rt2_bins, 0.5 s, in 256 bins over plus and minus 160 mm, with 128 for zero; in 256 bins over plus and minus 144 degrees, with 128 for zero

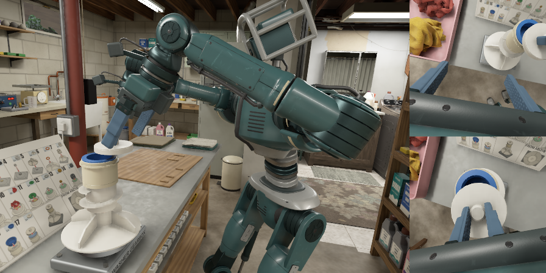R 554 28 333, 34 -3 -94, -10 -100 0, 24. L 546 231 390, 41 -28 -87, -59 -81 -1, 98. Base. Camera 603 745 507, -39 -89 -22, -92 39 5

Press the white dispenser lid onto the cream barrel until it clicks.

0 155 124 121 128 128 128 254 128 128 128 128 128 128 27 128 128 128
